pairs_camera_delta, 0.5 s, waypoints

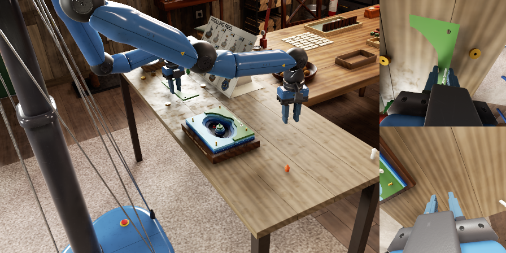R 358 -30 1294, 8 84 54, 99 -14 8, 29. L -68 -176 1738, 8 83 55, -88 32 -35, 24. Base. Camera 830, -8 -84 -54

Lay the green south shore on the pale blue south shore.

R: position x=+0 y=+0 z=+0 | L: position x=+48 y=+55 z=-177 rotation rx=-0.2 ry=+0.7 rz=+0.2 grip=-24 | base forward=+0 left=+0 turn_left=+0.0
